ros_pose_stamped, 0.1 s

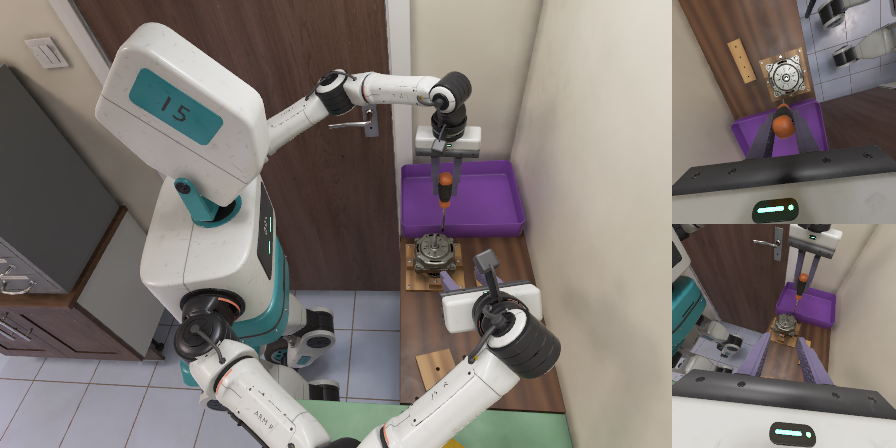R 505 -183 324, -1 77 -63, 100 1 0, 50. L 551 110 244, 1 0 -100, -95 31 -1, 31. Base. Camera 347 -581 970, -6 66 -75, 99 -8 -15
right_pose: {position: {x: 0.5050, y: -0.1831, z: 0.3236}, orientation: {x: -0.638, y: -0.640, z: -0.300, w: 0.304}}
right_gripper: {position: 0.0498}
left_pose: {position: {x: 0.5510, y: 0.1099, z: 0.2436}, orientation: {x: -0.586, y: 0.810, z: -0.001, w: 0.004}}
left_gripper: {position: 0.0305}
base: {forward: 0.0000, left: 0.0000, turn_left: 0.000}

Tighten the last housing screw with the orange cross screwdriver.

right_pose: {position: {x: 0.5051, y: -0.1833, z: 0.3232}, orientation: {x: -0.639, y: -0.640, z: -0.300, w: 0.304}}
left_pose: {position: {x: 0.5259, y: 0.1196, z: 0.2437}, orientation: {x: -0.652, y: 0.759, z: 0.001, w: -0.001}}
left_gripper: {position: 0.0002}
base: {forward: -0.0002, left: 0.0000, turn_left: 0.000}
